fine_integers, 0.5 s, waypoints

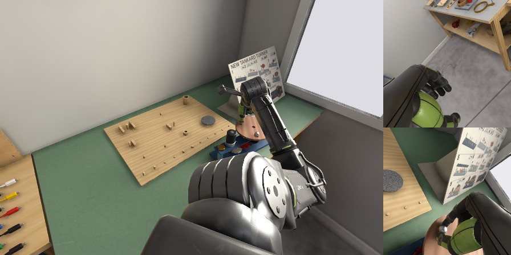R 61 -723 123, -1 0 -100, 3 -100 0, 5, tips 18 32 124, 16 60 126, 7 45 63, -10 43 56, -22 42 51. L 221 533 284, 1 1 -100, -71 -71 -1, 41, tips 15 -19 124, 21 -75 125, 4 -75 125, -13 -75 121, -28 -76 109. Base. Head -70 40. Camera 47 -80 592, 26 -72 -64, -94 -34 0
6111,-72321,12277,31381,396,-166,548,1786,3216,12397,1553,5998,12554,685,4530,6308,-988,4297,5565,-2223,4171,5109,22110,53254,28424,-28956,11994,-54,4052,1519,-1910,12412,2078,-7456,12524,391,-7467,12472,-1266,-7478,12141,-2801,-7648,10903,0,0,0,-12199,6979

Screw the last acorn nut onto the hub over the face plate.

6069,-72312,12431,31378,875,-167,1757,1575,2469,12395,1527,7074,12481,690,4226,6715,-987,4097,5956,-2156,4069,5325,22080,53231,28437,-28965,11994,-55,4039,1517,-1917,12413,2112,-7483,12497,388,-7470,12468,-1247,-7459,12111,-2794,-7652,10900,2,-2,-1,-12193,6979
